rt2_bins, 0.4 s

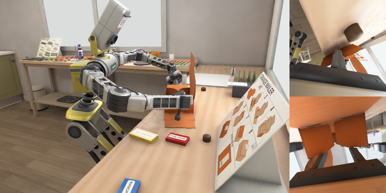R 486 -113 81, -5 96 -26, -100 -5 0, 67. L 483 254 33, 17 -84 -52, 79 -20 58, 0. Base. Camera 443 -1181 466, -12 94 -33, 99 12 -4

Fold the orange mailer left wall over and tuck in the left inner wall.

0 128 128 128 128 128 128 95 136 113 162 149 110 92 255 128 128 128
